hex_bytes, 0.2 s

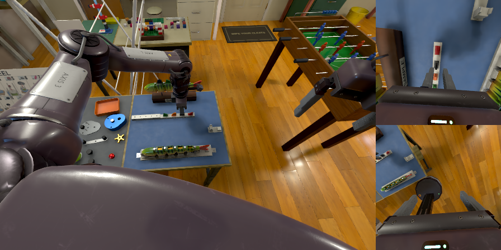R 308 271 181, 0 100 0, 95 0 -30, 110. L -33 627 468, 0 100 -1, 7 -1 -100, 22. Base. Head 18 59. Camera 1499, 0 86 51, 100 0 0

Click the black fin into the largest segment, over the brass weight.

8008008008008008000008007C682D800800800CCF800800800800800
